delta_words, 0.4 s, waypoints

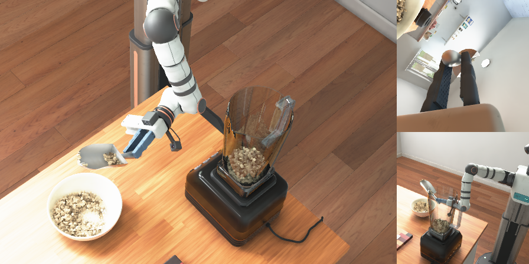R -54 1436 929, -49 -1 -87, 77 -49 -42, 21. Camera 1661, 6 82 57, 100 -8 0

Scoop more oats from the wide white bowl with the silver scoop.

R right 8 down 27 near 7 tipaway 7 cw 4 tipright 12 close 21
